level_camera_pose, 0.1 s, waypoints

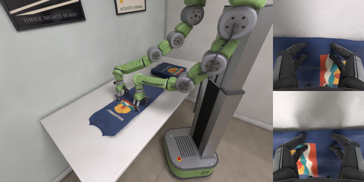R -178 675 894, 0 100 0, 66 0 75, 66, tips 19 -41 147, 18 41 146, -18 41 147, -18 -41 147. L -22 675 758, 0 100 0, -66 0 -75, 65, tips 19 41 147, 18 -40 147, -18 -40 147, -18 41 147. Base. Camera 694, -5 57 82, 100 8 0
R455669474500600500566500575066t500500500i500500500m500500500r500500500 L495669439500600500434500425065t500500500i500500500m500500500r500500500 B500500500

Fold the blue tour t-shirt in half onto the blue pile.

R456669474500600500566500575064t500502500i500498500m500498500r500502500 Lt500499500i500501500m500501500r500498500
